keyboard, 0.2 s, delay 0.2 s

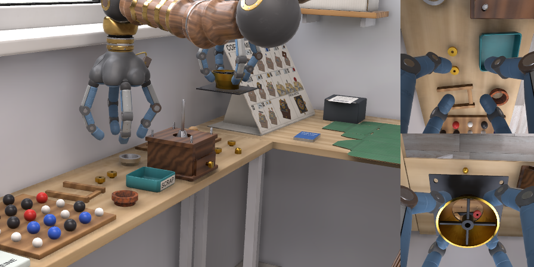R 85 251 1754, 0 100 0, -94 0 -34, 74, tips 0 -46 179, 46 0 178, 0 48 178, -47 0 178. L -166 342 1445, 0 100 0, 95 0 31, 72, tips 0 48 179, 45 0 179, 0 -43 178, -44 0 179. Camera 461, 1 23 97, 100 -4 0

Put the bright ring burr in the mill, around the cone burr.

R> x15 L> x8 thumb 0 -6 -1 index -3 0 -1 middle 0 3 -1 ring 3 0 -1
